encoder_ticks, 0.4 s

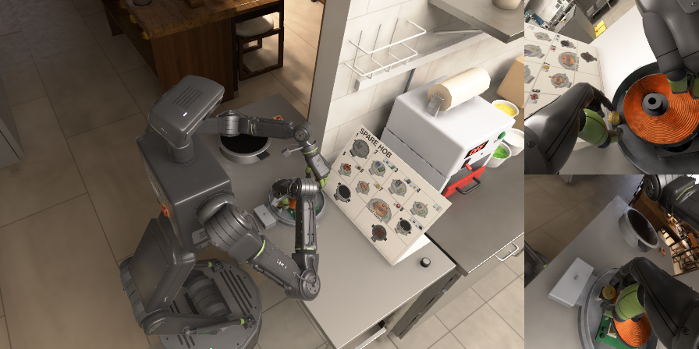R joints 31 31 -43 121 66 -84 -28, 339 -44 57, 1 0 -100, 1 100 0, 21, tips 15 21 124, 15 72 125, 6 43 74, -10 40 66, -22 39 60. L joints 57 15 -60 81 72 -69 -29, 499 -40 60, 0 0 -100, -17 99 0, 22, tips 15 -21 124, 15 -73 125, 7 -44 74, -10 -41 66, -21 -39 59. Torso joints 458. Base. Camera -174 -710 1205, 35 54 -76, 85 -52 2
2398,2396,1564,3424,2802,1093,1730,21,15,21,124,15,72,125,6,43,74,-10,40,66,-22,39,60,2698,2223,1368,2966,2868,1261,1719,22,15,-21,124,15,-73,125,7,-44,74,-10,-41,66,-21,-39,59,458,0,0,2048

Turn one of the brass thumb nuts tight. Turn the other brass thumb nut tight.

2363,2440,1579,3477,2811,1102,1735,22,15,20,124,15,72,125,6,43,74,-10,40,65,-21,39,59,2706,2234,1383,2930,2894,1255,1670,22,15,-21,124,15,-72,125,7,-44,74,-10,-41,66,-21,-39,59,458,0,0,2048
